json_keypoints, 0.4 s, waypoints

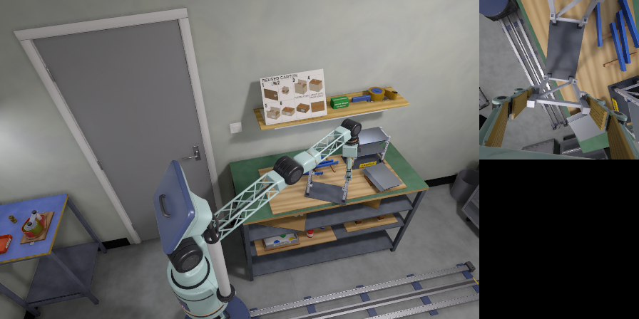R -1091 199 261, -6 13 -99, -89 -45 0, 126. Base. Camera 278 772 1678, -47 -56 -68, -72 69 -8
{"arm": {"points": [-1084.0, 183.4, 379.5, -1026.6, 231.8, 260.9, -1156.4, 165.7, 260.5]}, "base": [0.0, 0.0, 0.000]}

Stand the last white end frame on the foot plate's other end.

{"arm": {"points": [-1084.5, 183.6, 374.4, -1031.3, 229.7, 255.7, -1152.7, 167.9, 255.5]}, "base": [0.1, -0.1, 0.000]}
